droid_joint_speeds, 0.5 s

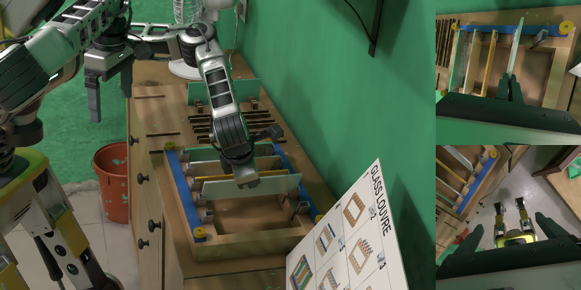R joints 125 21 -83 111 128 -95 94, 278 -25 326, 0 0 -100, 0 -100 0, 110. L joints 98 10 -110 70 -96 100 89, 528 140 122, 8 53 -84, 53 -74 -42, 5. Torso joints 377. Base. Camera 908 -1082 941, -31 81 -50, 92 38 5

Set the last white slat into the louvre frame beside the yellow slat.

[0.00, 0.00, 0.00, 0.00, 0.00, 0.00, 0.00, 0.00, -0.03, 0.03, -0.02, 0.05, -0.02, -0.03, 0.03, 1.00, 0.000, 0.000, 0.000, 0.000]
